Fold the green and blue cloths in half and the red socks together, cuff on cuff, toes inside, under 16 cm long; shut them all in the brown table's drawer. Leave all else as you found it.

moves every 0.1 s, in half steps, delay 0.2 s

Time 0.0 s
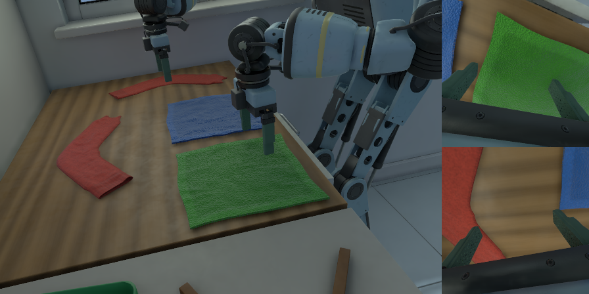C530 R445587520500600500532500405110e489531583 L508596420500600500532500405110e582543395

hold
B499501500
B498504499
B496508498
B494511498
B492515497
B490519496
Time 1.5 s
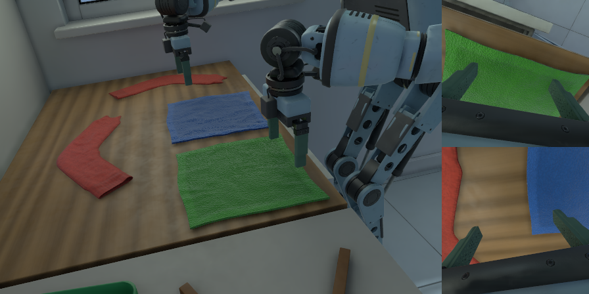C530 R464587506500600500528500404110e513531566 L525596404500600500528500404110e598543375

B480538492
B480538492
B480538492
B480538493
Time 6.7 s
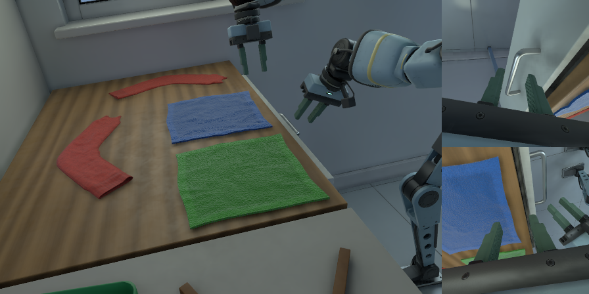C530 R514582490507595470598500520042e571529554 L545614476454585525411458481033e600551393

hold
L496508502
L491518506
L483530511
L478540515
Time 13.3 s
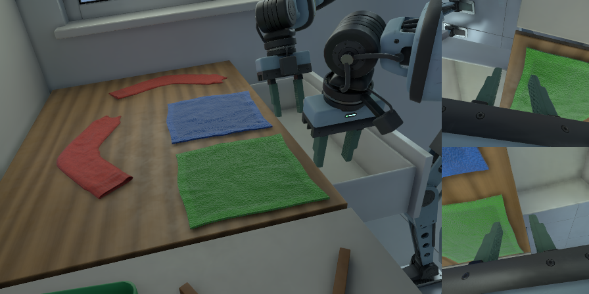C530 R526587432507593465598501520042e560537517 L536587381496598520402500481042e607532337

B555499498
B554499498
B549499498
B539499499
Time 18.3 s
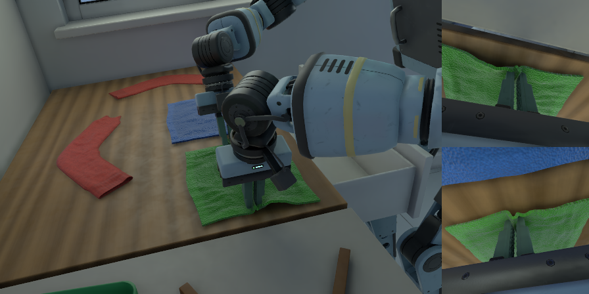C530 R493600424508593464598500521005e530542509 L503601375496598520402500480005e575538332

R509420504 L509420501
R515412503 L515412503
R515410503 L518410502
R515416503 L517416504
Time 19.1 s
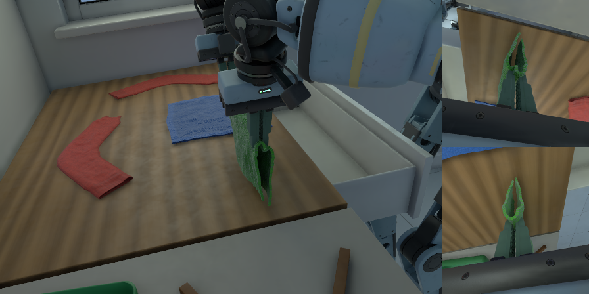C530 R497569425507593465598500520004e524531514 L507570376496598520402500480004e575527325

hold
hold
hold
hold
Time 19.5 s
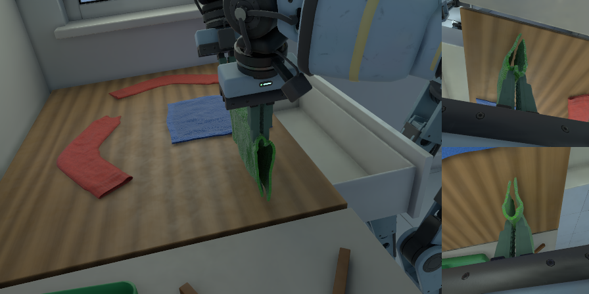C530 R497568425507593465598500520004e524530514 L507569375496598521402500480004e575527325

hold
hold
hold
hold
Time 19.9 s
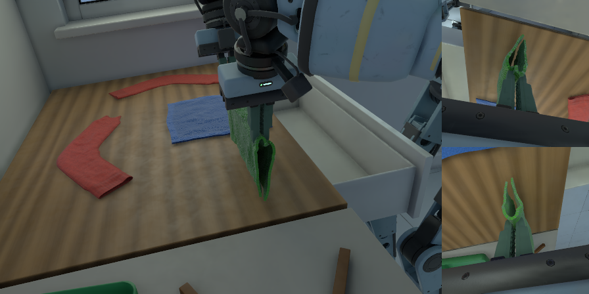C530 R497568425507593465598500520004e524530514 L507569375496598521402500480004e575527325

R508502517 L509502515e498496499
R519502536503500499500 L519502536
R532502564 L530502563497500501500
R544502586506498499500 L542502585496502499500
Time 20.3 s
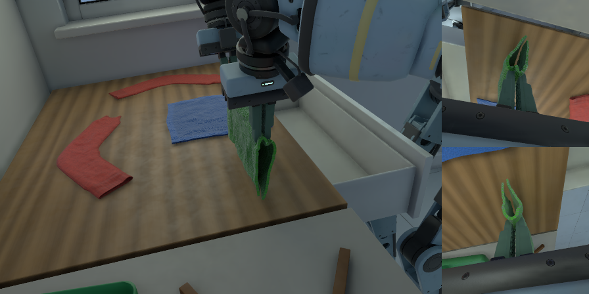C530 R499568429507593465598500519004e525531518 L509570379496598520402500480004e575526325

R550504600507498500500 L550504600496502499500
R553504602507500500500 L552504603497500498500
R553504604507500500500 L553506604497500498500
R555504606506500499500 L552504603496500499500
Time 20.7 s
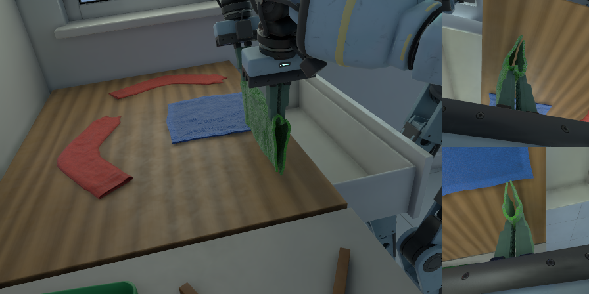C530 R509569450506595469598500520004e530532538 L519570400497598517402500480004e570530332

R553506604506500499500 L552506603
R551512601506500502500 L551510601496502499500
R550530588504498505500 L549530590493502503500
R547550574502500508500 L544550575488500507500
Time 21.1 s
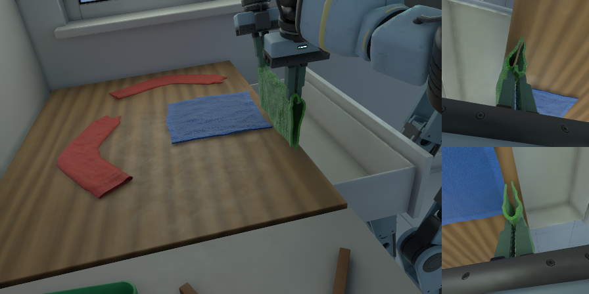C530 R521571472505596473598501519004e542530559 L531572422497599514402500481004e562535345

R541574558501500510500 L540574555488498511500e494532553
R532590542498500513500 L533592541487500513500e504536541
R522602524497500515500 L522604524490500512500e515542529
R513608513497500515500 L511608512494500513500
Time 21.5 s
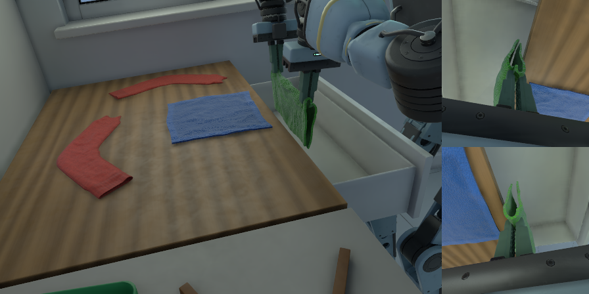C530 R530586486497596473598508519004e557529573 L540587436490599505402491481004e560542357

R506608506498500513500 L505610503497500512500
R506606502498500511500e515536491 L504606501498500511500
R513596502 L512596500
R523582505500500500500 L522582503500500500500
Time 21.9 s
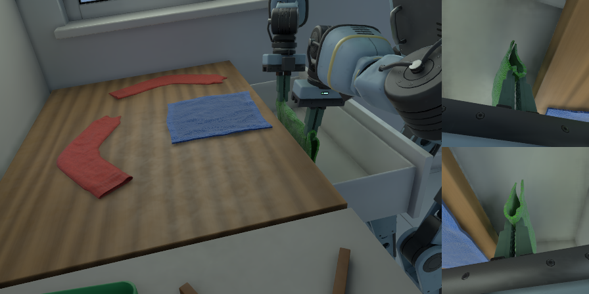C530 R532610487489595471597517519004e562536573 L542611437481598502403482481004e566552361

R539564509502500494500 L539564506502500494500
R551550510503500488500 L551550510502500487500
R559544512505500482500 L558546510503500481500
R559544512504500479500 L560546511504500479500
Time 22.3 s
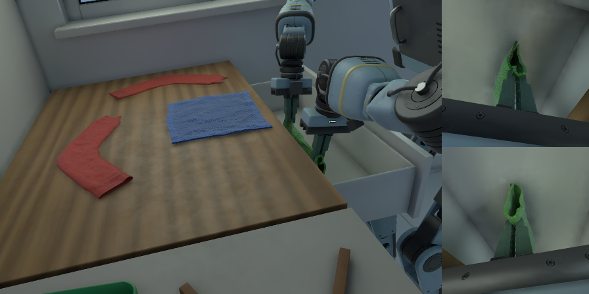C530 R540625489493596472597513520004e565542571 L549626439486599502403486481004e571559363

R554548512504500479500 L556550510504500479500e519520508
R548552510504500479500 L549554509503500481500e517518511
R539554509503500485500 L539554506504500483500
R532550506502500489500 L532550506503500488500
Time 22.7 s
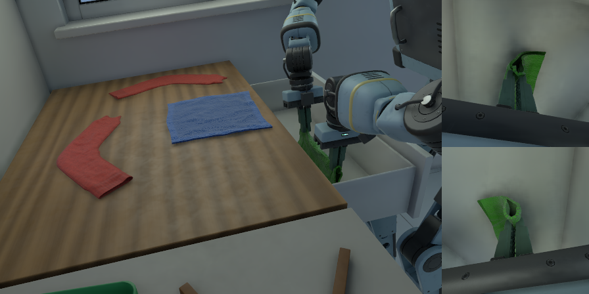C530 R552636491508597475598497520004e567545570 L562637441501600505402502481004e576563365

R523538505503500492500 L524538504
R514524504 L513524502499500497500
L506510502
L503502499501500498500
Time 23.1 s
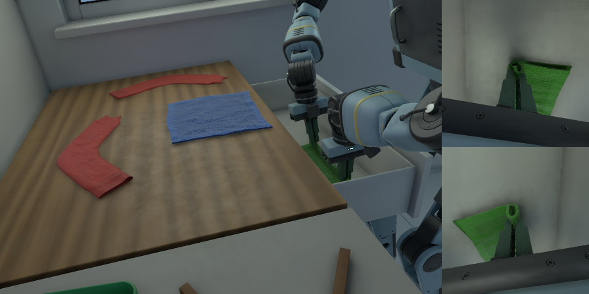C530 R557644492513596476598491520004e568549567 L567646442507600507402508481004e579567367

R500500500
L498500499
R502500501500500500528 L498500499500500500528
hold
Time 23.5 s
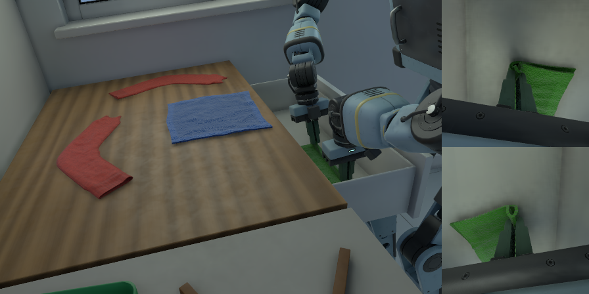C530 R557645492513596476598491520004e568550567 L567646442507599507402509481004e580567367

R500498500 L500498500
R498494499 L499494502
R498492499 L499492502
R500490500 L497490501
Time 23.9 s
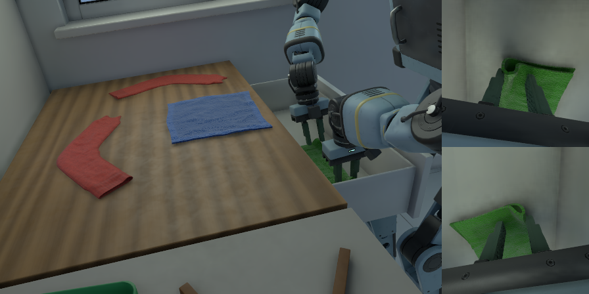C530 R557644493513596476598491520032e568549568 L567645442507599507402509481032e579567367

R498486499 L496486499
R491472496 L491472499499500502500
R483458496499500502500 L485456497
R478442497499500504500 L477440495499500504500
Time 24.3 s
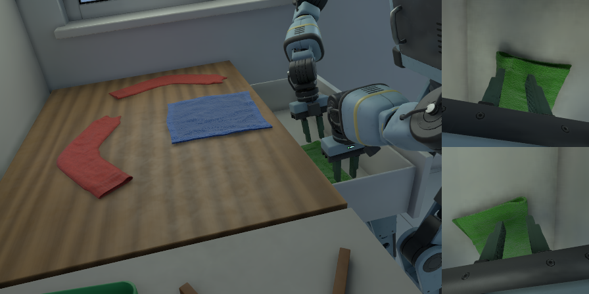C530 R556640492513596476598491520032e568548569 L566642442507600507402508481032e578566366

R474428495500500507510 L473428494498500506510
R473416494501500506500 L474416495501500506500e470468480
R474406495502500504500 L476406496504500505500
R477400495502500504500 L477398495504500505500
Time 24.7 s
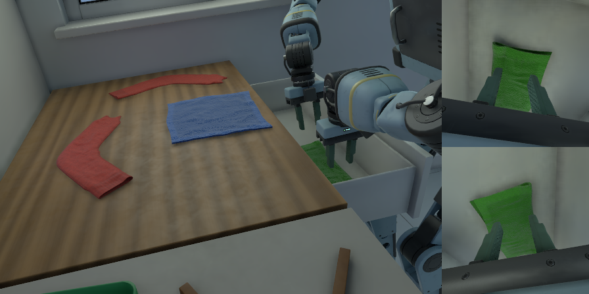C530 R551625491509597476598496519042e566541572 L561626441503600507402504481042e573560362

R477396495502500504500 L479396496505500503500
R479398496502500504500e480460506 L481398497507500504500
R481408497503500502500e478464505 L481406497507500504500
R486430496503500502500e484476502 L485430497
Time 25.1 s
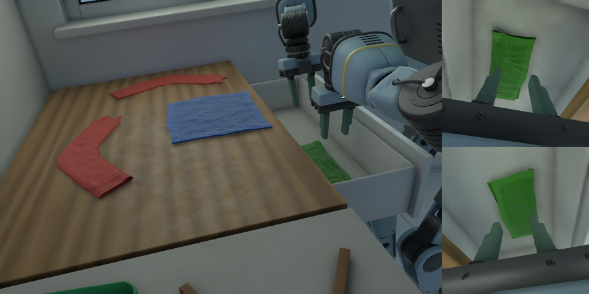C530 R546602490506597478598499519042e563532575 L556603440499599512402501481042e568552357

R491454496 L491454499502500501500
R496478499 L496478499
hold
L500500500
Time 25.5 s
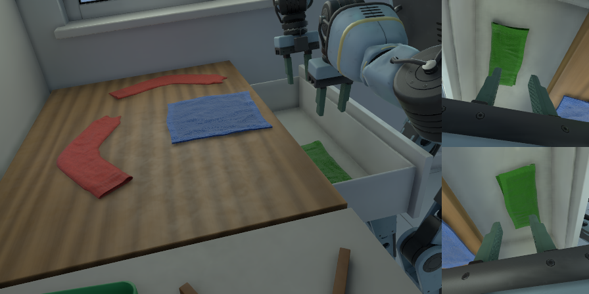C530 R544591490505598480598499519042e560528575 L554592440498599514402500481042e565548356

hold
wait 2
R483500501 L482498502502500501500
R462498504 L461496505504502501500
R435496508 L434496509509502501500
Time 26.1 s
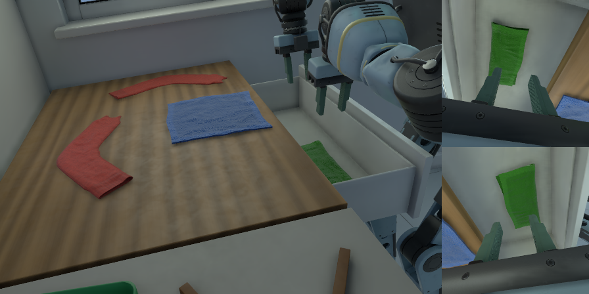C530 R543591490505598480598499519042e560528575 L552592440497599514402500481042e565548356

R413496512502502501500 L411496511511502502500
R397494514 L396494513512502503500
R393494514499502502500 L389492513515502503500
R390494514499504502500 L389492513515502503500
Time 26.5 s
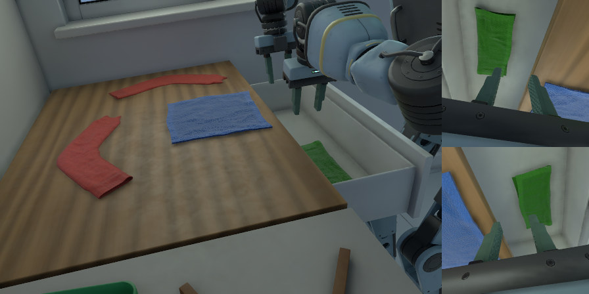C530 R525590492505598480598499518042e556528572 L534591442496598521402500482042e562545358

R392494515 L389492513514502504500
R392494515 L389492513514502504500
R392494515501502503500e459498464 L389492513512502503500
R396494513 L393494514512502503500
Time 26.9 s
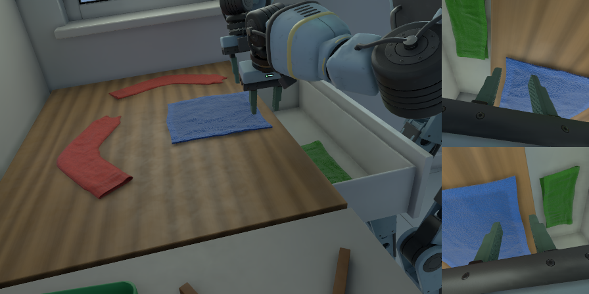C530 R501589495504598479599499517042e548529566 L509589445495595532401500484042e557541365

R405496514501502503500 L401494512512502503500
R429498510 L425494508509500504500
R452496507502502501500 L453496505506500502500
R479498503 L479498503
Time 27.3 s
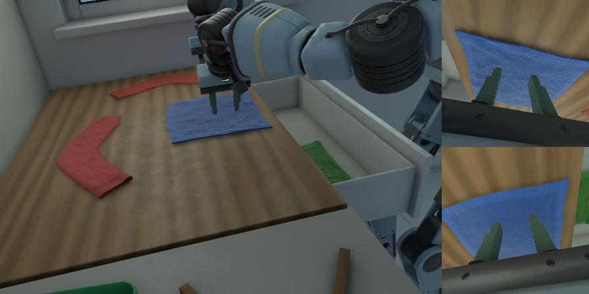C530 R481588498504598479599500516042e540529557 L489588447494592540401500485042e552536377

R494500501
hold
L500502500
hold
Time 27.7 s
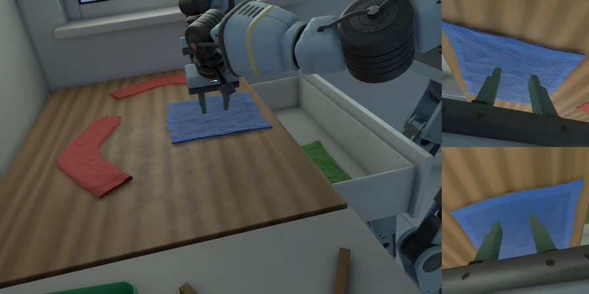C530 R478587498503598480599500515042e539529555 L486587448494591541401500486042e551535379

hold
R500510500 L502510501
R498522499 L502520501
R499536497500498500500 L502534501502498501500
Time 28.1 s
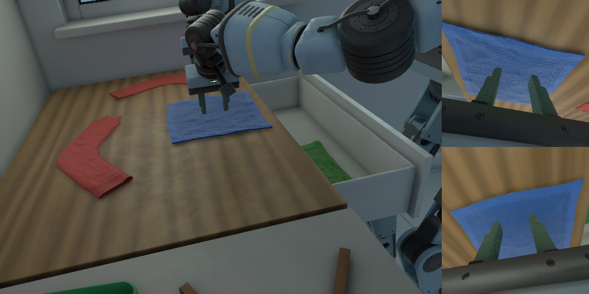C530 R478588499503598480599500515042e539529555 L486588448494591541401500486042e551535379

R498542496 L502544501502496501500
R497548498500496500500 L503550499500496500500
R497546498 L502546501499496502500
R498538499499498502500 L503538499
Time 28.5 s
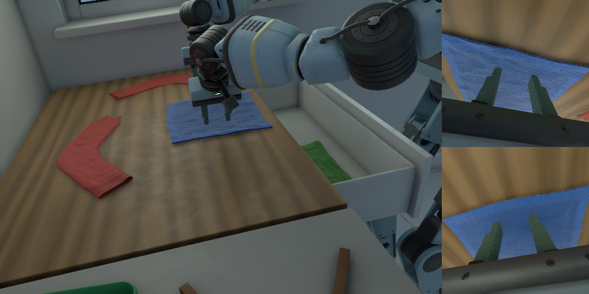C530 R478597498504598480599500517042e539533553 L486597448493591541401500484042e553539381

R498528499 L502526501500498500500
R498516499 L500516500
R500514500 L500514500
R500512500 L500512500
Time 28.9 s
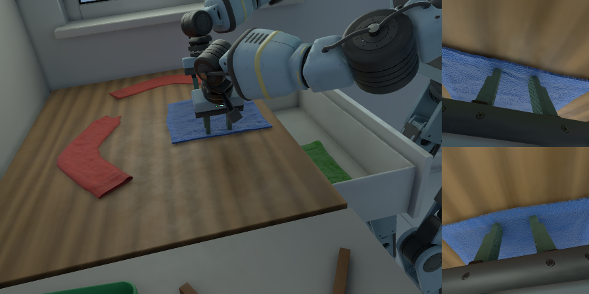C530 R478602498503598479598501518042e539535551 L487602448491591541402499482042e554541383

R500510500
L500510500
hold
hold
R502510501500500500490 L503510499498500499490
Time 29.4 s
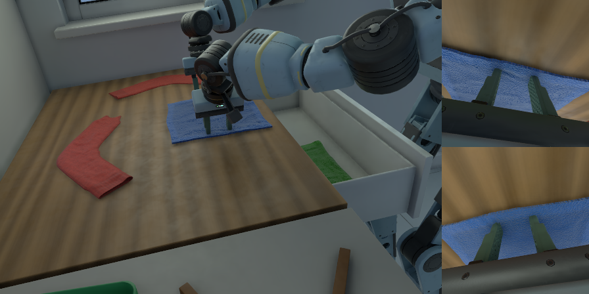C530 R478602498503598479598501518042e539535551 L487602448492591541402499482042e554541382

R504510501500500500490 L504510501498500499490
R504510501500500500490 L504510501498500499490
R502510501499500497490 L501510498498500499490
R502510501499500497490 L501510498499500497490
R500510500500500500490 L501510498499500497490
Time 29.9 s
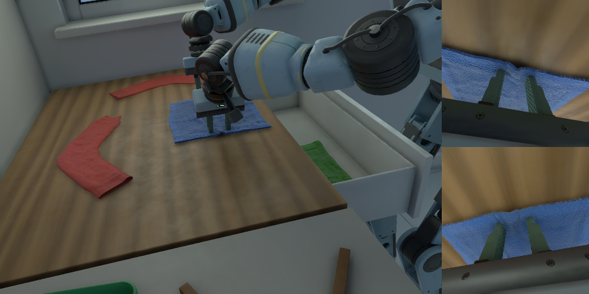C530 R478602498503598479598501518023e539535551 L487602448492591541402499482026e554542382

R500510500500500500490 L501510498498500499490
R502510501500500500493 L501510498500500500493
R502510501501500498495 L501510498500500500493
hold
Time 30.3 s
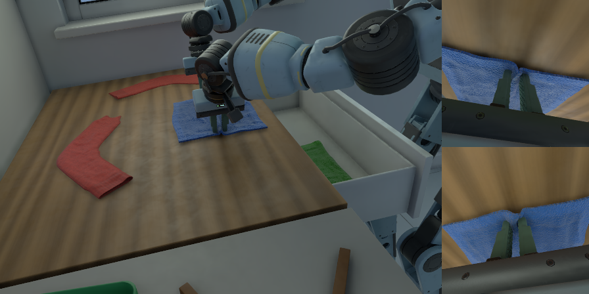C530 R478602497503598479598501518008e539535551 L487602449492591541402499482008e554542382

L499510497
hold
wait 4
R501500503 L499502497497498498500
R501488503 L499488494
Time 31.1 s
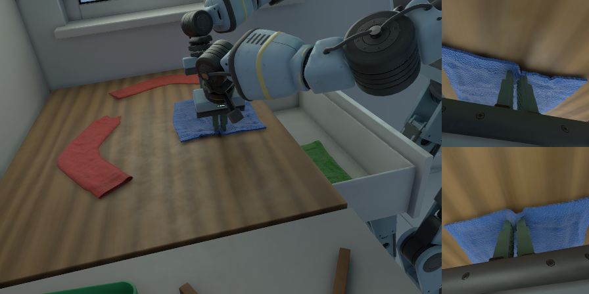C530 R478602497503598479598501518006e539535551 L487602449492591542402499482007e554542382

R501464503 L501464496
R503438502 L502440497499500497500
R508420503 L507420500
R512410503501500498490 L513410502
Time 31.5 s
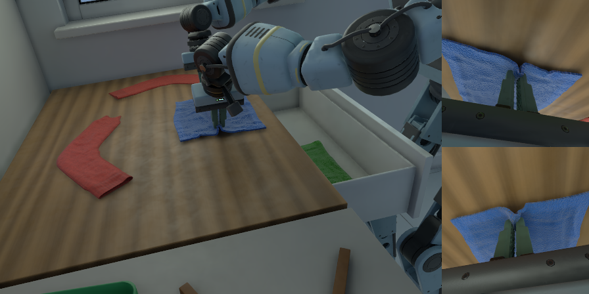C530 R478594498504598479598500518005e539533553 L487595448493591540402500482006e553539379

R516408505 L518410502
R517416504 L518416502e488466478
R512436503 L513436502
R508458503 L509460501498500499500
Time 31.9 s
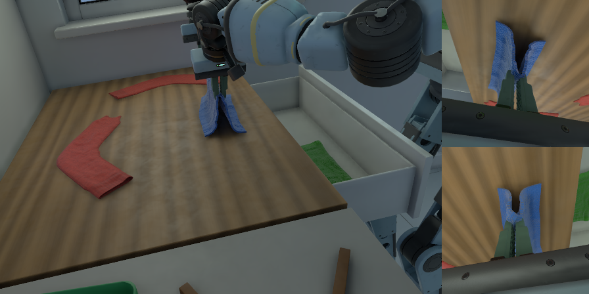C530 R481574499504598480598500518004e539525558 L491575448493591540402500481006e551533374

R504482501 L503482499
L500494500
hold
hold
